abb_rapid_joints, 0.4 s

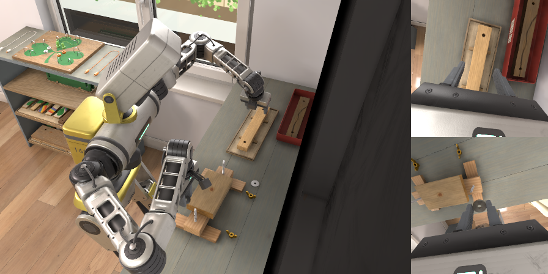R joints 97 41 -78 136 -76 97 105, 280 -113 191, 3 2 -100, -15 -99 -3, 29. L joints 109 76 -114 111 -110 94 115, 400 450 123, 7 42 -91, 99 -16 0, 64. Torso joints 389. Base. Camera 532 -759 1115, -20 69 -69, 96 28 0
T_ROB_R: MoveAbsJ [96.9,41.1,-77.8,135.7,-76.2,96.7,104.7], vmax, fine, tool0;
T_ROB_R: g_MoveTo 28.9;
T_ROB_L: MoveAbsJ [109.3,75.8,-114.2,111.1,-110.3,94.1,115.5], vmax, fine, tool0;
T_ROB_L: g_MoveTo 63.8;
Set_torso [388.7];
Set_base [0.0,0.0,0.0];

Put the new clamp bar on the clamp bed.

T_ROB_R: MoveAbsJ [96.8,41.1,-77.8,135.7,-76.3,96.7,104.7], vmax, fine, tool0;
T_ROB_R: g_MoveTo 0.0;
T_ROB_L: MoveAbsJ [102.2,72.5,-121.0,109.6,-115.3,83.6,122.5], vmax, fine, tool0;
T_ROB_L: g_MoveTo 63.9;
Set_torso [389.5];
Set_base [0.1,0.0,0.0];
